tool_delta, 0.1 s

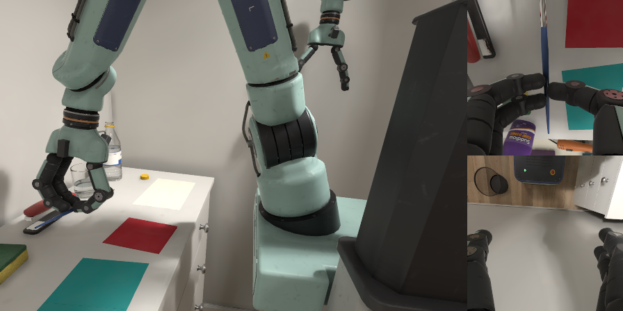R 288 -21 866, 0 100 0, -100 0 8, 152, tips 0 -92 177, 15 90 178, -15 90 178. L -310 286 451, -12 99 -11, 99 10 -14, 0, tips 0 14 158, 15 -9 160, -15 -9 159. Camera 1237, 3 29 96, 100 -9 0

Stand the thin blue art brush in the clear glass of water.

R500500500500500500500 L500495482505494504499t500498498i500502499m500501499
